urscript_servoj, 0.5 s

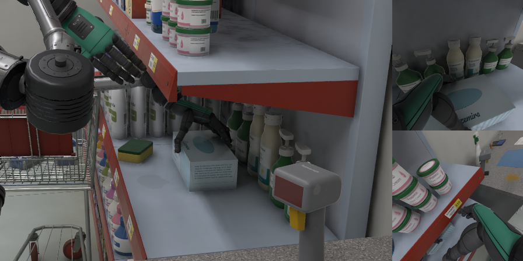R joints 72 37 -62 144 -140 115 -13, 389 -40 337, 56 59 -58, 48 -80 -36, 96, tips 15 -12 123, 21 106 124, 4 106 125, -13 107 122, -28 104 102. L joints 31 21 -24 78 47 -49 21, 609 112 67, 5 -55 -83, -100 1 -7, 96, tips 15 21 118, 22 -108 123, 4 -107 124, -13 -112 119, -29 -118 91. Torso joints 334. Camera 257 -1188 564, 23 92 -32, 97 -24 3
servoj([1.2508, 0.6389, -1.0843, 2.5100, -2.4459, 2.0093, -0.2227]) # right
rq_move(0) # right
set_thumb([0.015, -0.012, 0.123]) # right
set_index([0.021, 0.106, 0.124]) # right
set_middle([0.004, 0.106, 0.125]) # right
set_ring([-0.013, 0.107, 0.122]) # right
set_little([-0.028, 0.104, 0.102]) # right
servoj([0.5386, 0.3709, -0.4134, 1.3660, 0.8247, -0.8590, 0.3712]) # left
rq_move(0) # left
set_thumb([0.015, 0.021, 0.118]) # left
set_index([0.022, -0.108, 0.123]) # left
set_middle([0.004, -0.107, 0.124]) # left
set_ring([-0.013, -0.112, 0.119]) # left
set_little([-0.029, -0.118, 0.091]) # left
set_torso([0.334])

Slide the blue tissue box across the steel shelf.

servoj([1.2506, 0.6400, -1.0836, 2.5099, -2.4455, 2.0086, -0.2233]) # right
servoj([0.4467, 0.2646, -0.4885, 1.5351, 0.5573, -0.8929, 0.6044]) # left
set_thumb([0.015, 0.011, 0.121]) # left
set_index([0.020, -0.096, 0.127]) # left
set_middle([0.004, -0.101, 0.126]) # left
set_ring([-0.013, -0.108, 0.121]) # left
set_little([-0.029, -0.118, 0.092]) # left
